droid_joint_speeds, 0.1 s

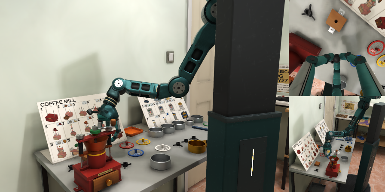R joints -67 20 78 31 -72 128, 208 444 111, 0 0 -100, 44 -90 0, 14, tips 0 -17 152, 14 8 152, -11 7 152. Torso joints 795. Base. Camera -766 576 481, 94 -29 -18, -30 -95 -2

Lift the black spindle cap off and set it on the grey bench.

[0.14, 0.09, -0.82, 0.22, 0.53, -0.56, 1.00, 0.000, 0.000, 0.000, 0.000, 0.000, 0.000, 0.000, 0.000, 0.000, 0.000, 0.000, 0.000, 0.00]
